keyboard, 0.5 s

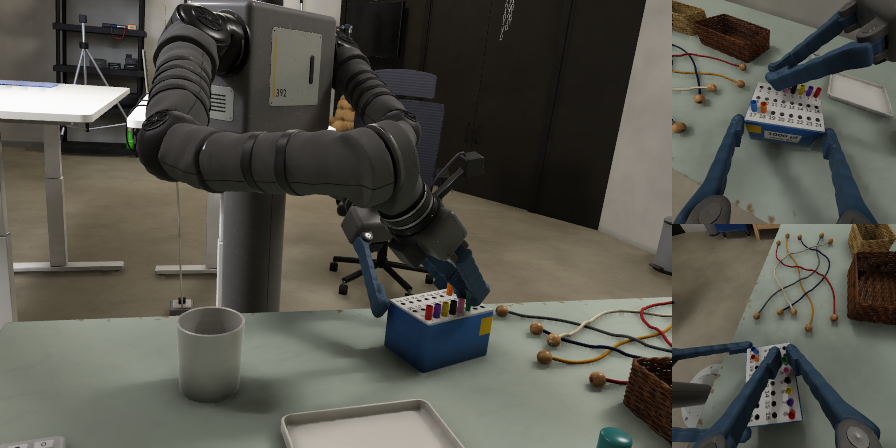R 201 272 702, 61 70 38, 53 0 -85, 7. L 142 313 756, 44 57 -69, -85 0 -53, 119. Camera 372, 2 27 96, 100 -8 0

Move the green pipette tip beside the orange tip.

R> a2 r50 w4 x3 L> x11
